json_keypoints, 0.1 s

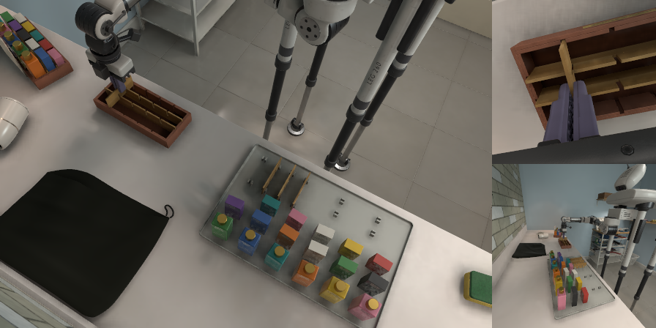R 652 -332 70, 0 0 -100, -19 98 0, 2. Base. Camera 940 339 901, -37 -28 -89, -67 74 5
{"arm": {"points": [652.1, -331.9, 189.5, 654.4, -342.8, 69.6, 650.2, -321.1, 69.5]}, "base": [0.0, 0.0, 0.000]}

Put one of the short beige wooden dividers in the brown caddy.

{"arm": {"points": [652.0, -331.9, 181.5, 654.2, -341.9, 61.6, 650.4, -322.1, 61.5]}, "base": [0.0, -0.2, 0.000]}
